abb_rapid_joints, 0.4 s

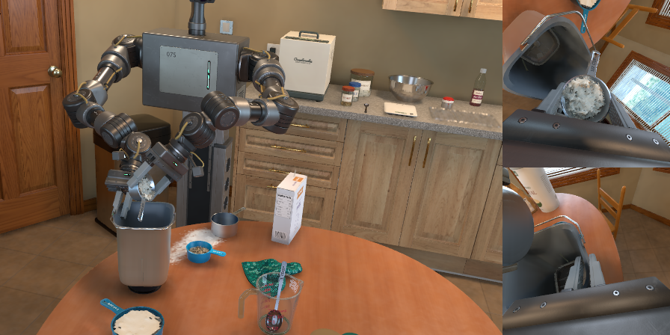R joints 69 3 -77 67 -37 -57 -74, 738 31 205, 78 10 -62, 13 -99 0, 12. L joints 80 23 -67 65 -58 -7 1, 749 101 294, 46 -54 -71, 66 -32 68, 73. Torso joints 781. Camera 1870 606 868, -91 -18 -38, -23 97 8
T_ROB_R: MoveAbsJ [69.3,2.5,-77.4,67.2,-36.9,-57.2,-73.6], vmax, fine, tool0;
T_ROB_R: g_MoveTo 12.4;
T_ROB_L: MoveAbsJ [79.6,22.9,-67.4,65.4,-58.0,-6.6,0.8], vmax, fine, tool0;
T_ROB_L: g_MoveTo 72.6;
Set_torso [780.7];

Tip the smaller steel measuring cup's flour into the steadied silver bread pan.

T_ROB_R: MoveAbsJ [69.3,2.5,-77.6,67.2,-37.1,-57.2,-73.8], vmax, fine, tool0;
T_ROB_R: g_MoveTo 0.0;
T_ROB_L: MoveAbsJ [72.3,26.5,-59.9,68.9,-50.4,-2.1,4.7], vmax, fine, tool0;
T_ROB_L: g_MoveTo 63.1;
